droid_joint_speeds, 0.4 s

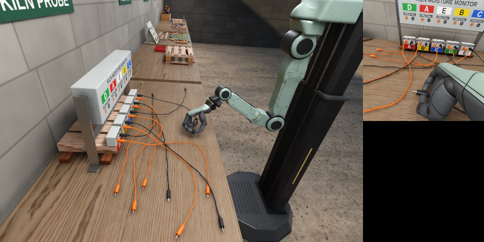R joints 0 -7 129 16 -79 24, 521 101 24, 9 48 -87, 98 -20 0, 1, tips 22 40 128, 25 67 131, 8 53 78, -14 50 70. Torso joints 610. Base. Camera 614 939 622, -3 -85 -53, -100 0 6

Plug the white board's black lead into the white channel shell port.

[-0.19, 0.17, 0.24, -0.57, -0.32, 0.69, 1.00, 0.001, 0.007, -0.004, 0.000, -0.005, -0.002, 0.000, 0.003, -0.004, 0.000, 0.001, -0.002, 0.000, 0.000, 0.000, 0.000]
